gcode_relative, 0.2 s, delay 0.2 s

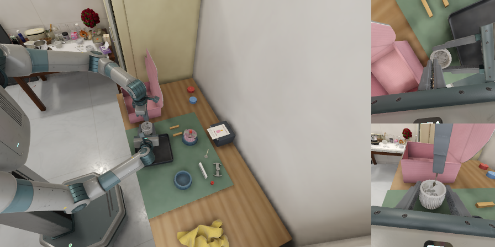R 579 133 53, 23 92 -33, 97 -24 1, 65. L 587 146 111, 10 9 -99, -35 -93 -12, 3. Base. Camera 488 -554 989, 27 54 -80, 92 -38 6

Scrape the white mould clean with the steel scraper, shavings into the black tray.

T1 G91 G1 X0.0 Y0.0 Z0.0 A0.0 B0.0 C0.0 S55.6
T2 G91 G1 X0.6 Y0.0 Z-26.5 A0.1 B0.1 C1.5 S0.0
